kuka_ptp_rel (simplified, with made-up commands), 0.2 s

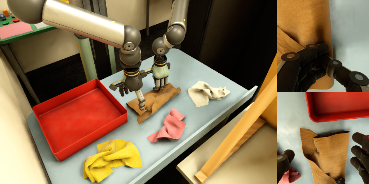R joints 69 26 -100 84 -67 -15 -33, 503 -127 112, -2 3 -100, -100 2 2, 95, tips 0 -57 145, 23 55 147, 0 55 147, -23 55 147. L joints 43 16 -71 74 -76 -43 120, 456 59 44, 1 0 -100, -97 24 -1, 0, tips 0 6 144, 23 0 145, 0 -7 147, -23 0 145. Torso joints 914. Base. Camera 974 -440 714, -58 41 -70, 60 80 -2

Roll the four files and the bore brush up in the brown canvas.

R: GRIP(95.5)
L: PTP_REL {A1 -0.11, A2 0.07, A3 0.01, A4 0.31, A5 -0.13, A6 -0.12, A7 0.26}
